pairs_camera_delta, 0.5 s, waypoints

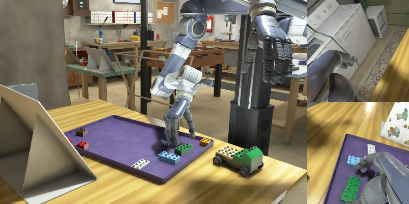R 104 124 1030, 21 98 1, -74 17 -65, 73, tips 15 3 124, 24 91 125, 6 91 125, -10 40 66, -21 39 60. L 245 -70 720, -17 95 25, -19 -28 94, 96, tips 15 12 123, 21 -106 124, 4 -106 125, -13 -107 122, -28 -104 102. Base. Camera 1426, 1 -96 -27

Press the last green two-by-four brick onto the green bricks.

R: position x=+0 y=+33 z=+9 rotation rx=-0.2 ry=+0.0 rz=+0.1 grip=+1 thumb thumb_x=+0 thumb_y=+0 thumb_z=+0 index index_x=+0 index_y=+0 index_z=+0 middle middle_x=+0 middle_y=+0 middle_z=+0 ring ring_x=+0 ring_y=+0 ring_z=+0 little little_x=+0 little_y=+0 little_z=-1 | L: position x=+0 y=+0 z=+0 rotation rx=-0.1 ry=+0.0 rz=+0.0 | base forward=+0 left=+0 turn_left=+0.0
